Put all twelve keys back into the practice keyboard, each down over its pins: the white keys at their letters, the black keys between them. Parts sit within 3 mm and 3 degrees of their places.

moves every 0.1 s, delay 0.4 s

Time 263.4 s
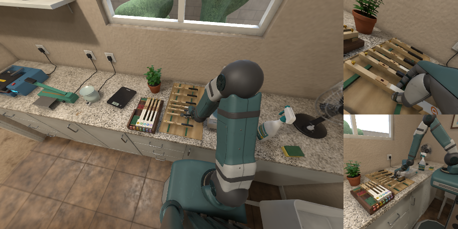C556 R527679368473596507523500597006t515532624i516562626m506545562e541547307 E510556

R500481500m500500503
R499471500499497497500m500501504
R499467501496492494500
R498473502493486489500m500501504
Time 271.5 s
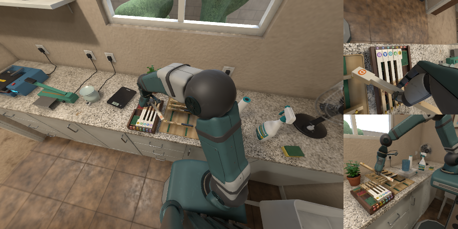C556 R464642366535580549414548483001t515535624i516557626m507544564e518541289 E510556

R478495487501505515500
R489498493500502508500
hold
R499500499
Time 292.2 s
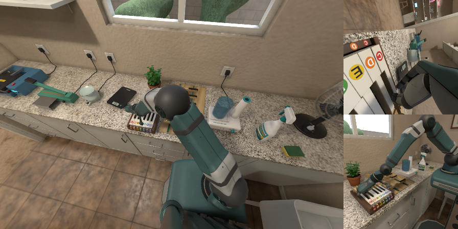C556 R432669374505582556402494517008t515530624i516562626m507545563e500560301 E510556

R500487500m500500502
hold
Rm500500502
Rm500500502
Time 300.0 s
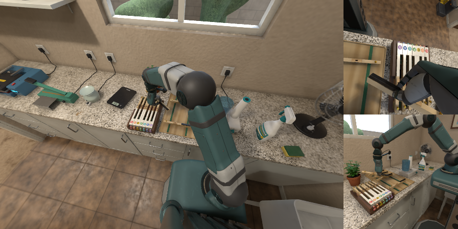C556 R475649376543579544432560458000t515538624i516559625m507545563e515551302 E510556

R451492473508513530500
R457493473505510529500
R467495478503507523500
R478497485501504516500
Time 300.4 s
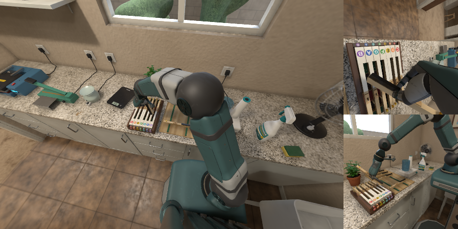C556 R454646369528580553408538491000t515538624i516559625m507545563e514544291 E510556

R488498492500502508500
hold
hold
hold
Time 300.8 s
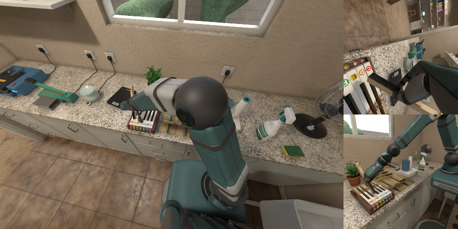C556 R436643359505582557400501508000t516538624i516559625m507545563e513541285 E510556

R500505501501499500500
R500510502502499499500
R501516506502498498500
R501519510503498498500
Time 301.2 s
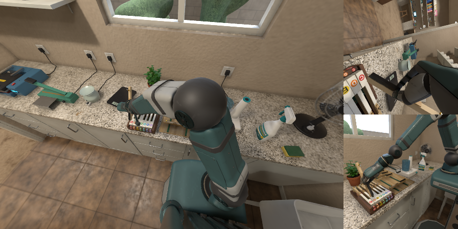C556 R432642357500582557401494510000t516538624i516559625m507545563e512541284 E510556

R502521515504499499500
R503520519505500499500
R503519522505500499500
R503520522505500499500
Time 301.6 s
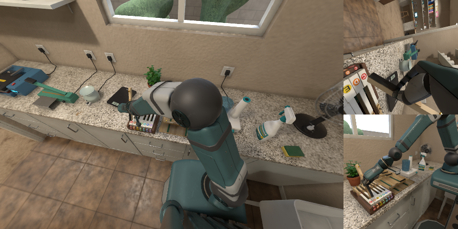C556 R432646358501581559400495508000t516538624i516559625m507545563e510543286 E510556

R502520520505500500500
R503519517504500500500
R502515511503500500500
R501509507
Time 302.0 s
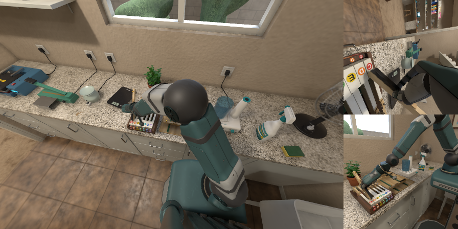C556 R433654366501577564400496507000t516538624i516559625m507545563e506549292 E510556

R501503504
R502497503499501500500
R503493504497502500500
R504492506496504501500
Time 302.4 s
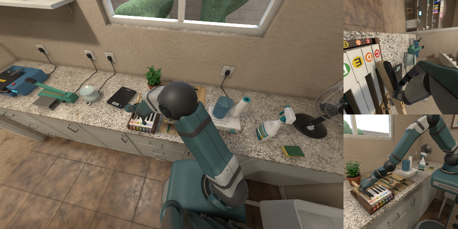C556 R434662373502574568400496507000t516538624i516559625m507545563e503555297 E510556

R504495507495504501500
R504498506496504501500
hold
R501499501499501500500
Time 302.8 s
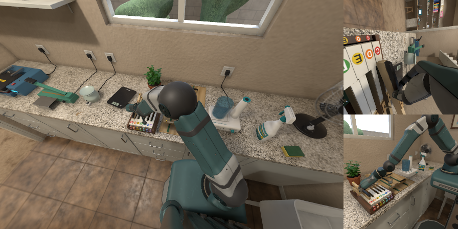C556 R435662374503574567400496509000t516538624i516559625m507545563e503555298 E510556

hold
hold
R501502500
R501505500500501501500
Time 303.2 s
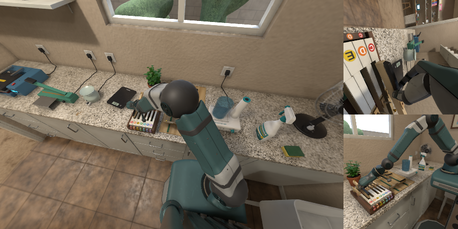C556 R436661377505578563401496514000t516538624i516559625m507545563e504555299 E510556

R501507501
R500506501
R500504500
hold
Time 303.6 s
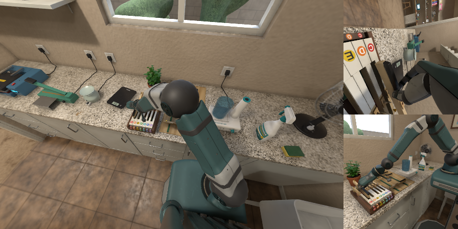C556 R436661377506578562401496514000t516538624i516559625m507545563e504555299 E510556

R500501500498501500500
R499501501497502500500
R500501501t500509497i502490497
hold
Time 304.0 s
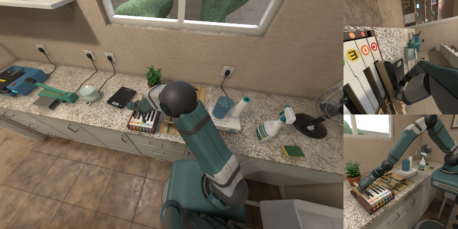C556 R436663377505578562401495515000t516538624i516559625m507545563e503556300 E510556

R502498499503498500500
R502497498506496499500
hold
hold
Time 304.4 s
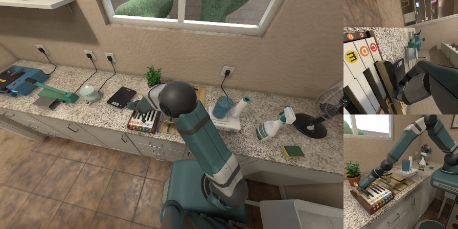C556 R436664377506580560401495517000t516538624i516559625m507545563e503556300 E510556

R500501500499501500500
R500503501497502501500
hold
R499501500
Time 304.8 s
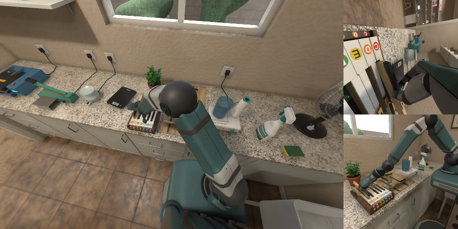C556 R436663377505577564401495513000t516538624i516559625m507545563e503556300 E510556

hold
hold
R500500500499501501500
R500500500499502502500
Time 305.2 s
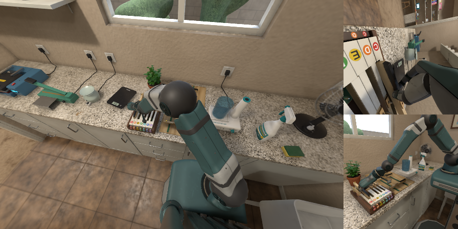C556 R436664377505578562401495515000t516538624i516559625m507545563e503556300 E510556

R500501500499502502500
R501503500
R501505500
R500507500
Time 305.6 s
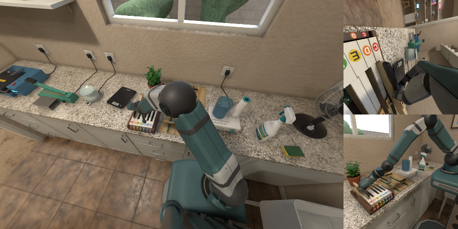C556 R436664377505579561401495515000t516538624i516559625m507545563e503556300 E510556

R500509500
R500508500
R500506500
R500504500t501507498i501493498
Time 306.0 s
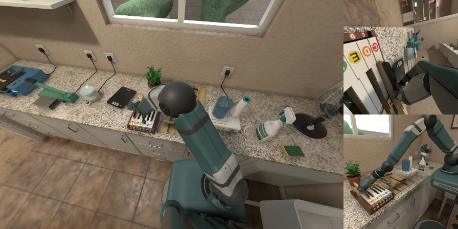C556 R436665377505579561402493517000t516538624i516559625m507545563e503557300 E510556

Rt500502499i500498499
Rt500499500i500501500
Rt501497500i500503500
R500501499t501497500
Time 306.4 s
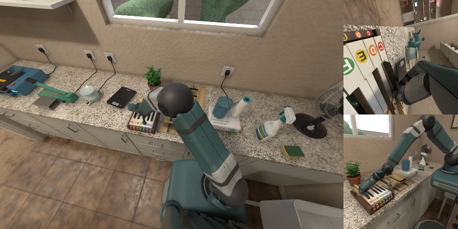C556 R436668377505579561402493517000t516538624i516559625m507545563e502559302 E510556

Rt501497500
R500500500i500499500
R500496500
R500489500t502496501i500501500
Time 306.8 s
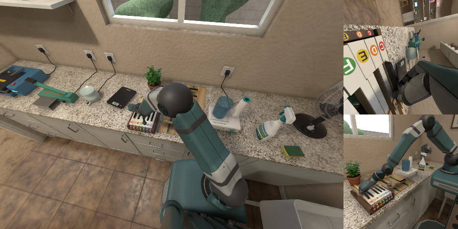C556 R436669377505579561402493517001t515537624i516561625m507545563e502559302 E510556

R500478500i500501500
R500470500t500496500i499502500m500499505
R500471500m500499504
R500477500m500499508
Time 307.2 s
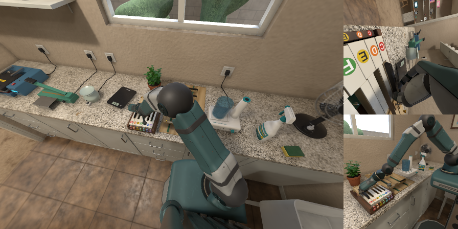C556 R436668377505579561402493517003t515535624i516561625m507545563e502559302 E510556

R500487500
Rt499500500m500501504
Rm500500502
Rm500500502
